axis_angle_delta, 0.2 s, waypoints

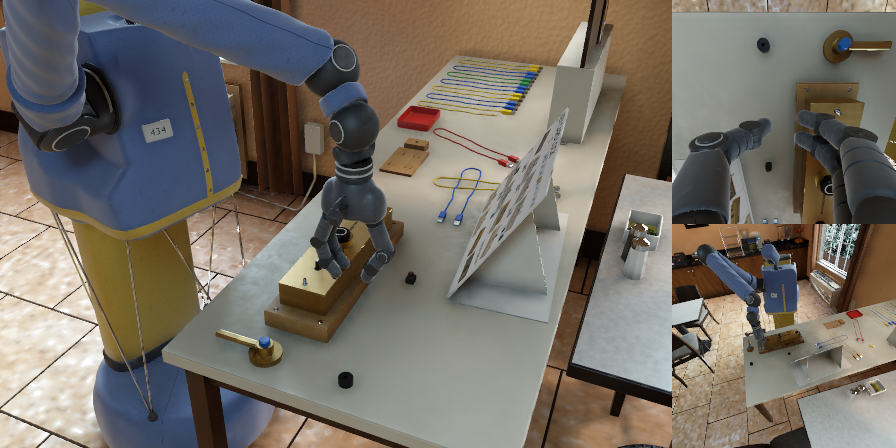R 770 -93 144, -1 0 -100, -97 -23 1, 31, tips 0 -28 177, 15 26 178, -15 26 178. Base. Camera 1393 -814 816, -58 63 -52, 74 67 -1

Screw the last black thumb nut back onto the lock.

position: 2.4 -3.5 0.0; rotation: -0.01 -0.02 1.00 20.8; gripper: 3.2; thumb: 0.0 0.0 0.0; index: 0.0 0.0 0.1; middle: 0.0 0.0 0.0
base: 0.0 0.0 0.0
